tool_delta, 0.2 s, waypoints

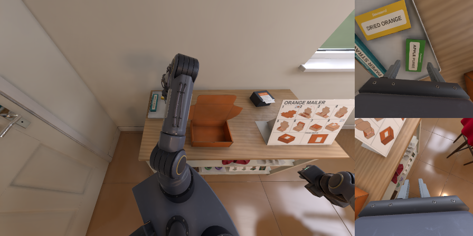R 514 522 80, 41 88 24, 50 0 -86, 24. L -53 664 625, 0 100 -1, 84 0 -54, 72. Base. Head 57 53. Camera 727, 0 80 60, 100 0 0

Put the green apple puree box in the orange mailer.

R499501499 L502500499501501500500 B500500500 E500500
